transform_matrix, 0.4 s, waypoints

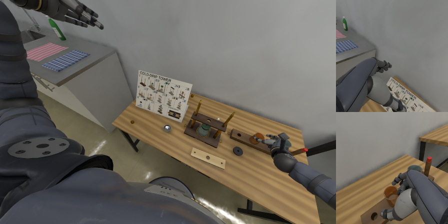R 569 -390 843, 61 38 -69, 52 -85 0, 46, tips 15 5 124, 15 88 126, 6 44 74, -10 41 66, -21 39 60. L 479 422 1334, 59 -49 -64, -64 -77 0, 96, tips 15 12 123, 21 -106 124, 4 -106 125, -13 -107 122, -28 -104 102. Base. Camera 119 26 1453, 56 21 -80, 35 -94 0
right matrix: 0.593 0.522 0.613 0.569 0.360 -0.853 0.378 -0.390 0.720 -0.004 -0.694 0.843; gripper: 0.046; thumb: 0.015 0.005 0.124; index: 0.015 0.088 0.126; middle: 0.006 0.044 0.074; ring: -0.010 0.041 0.066; little: -0.021 0.039 0.060
left matrix: 0.490 -0.643 0.588 0.479 -0.411 -0.766 -0.495 0.422 0.769 0.001 -0.640 1.334; gripper: 0.096; thumb: 0.015 0.012 0.123; index: 0.021 -0.106 0.124; middle: 0.004 -0.106 0.125; ring: -0.013 -0.107 0.122; little: -0.028 -0.104 0.102
base: 0.000 0.000 0.000

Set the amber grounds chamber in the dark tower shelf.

right matrix: 0.674 0.234 0.700 0.559 0.159 -0.972 0.172 -0.414 0.721 -0.004 -0.693 0.833; middle: 0.006 0.044 0.073
